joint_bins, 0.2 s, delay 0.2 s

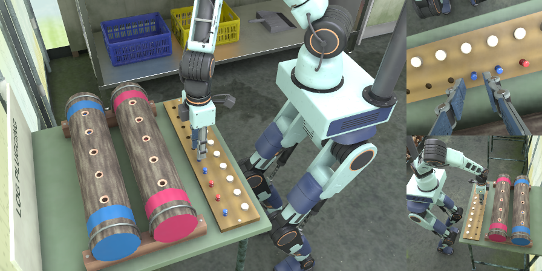R joints -136 -43 -123 129 -60 41 56, 401 25 72, 1 0 -100, -1 100 0, 34. Torso joints 358. Base. Camera 646 746 887, -24 -66 -71, -94 34 0

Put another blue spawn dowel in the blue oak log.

127 128 128 128 128 128 129 63 128 128 128 128
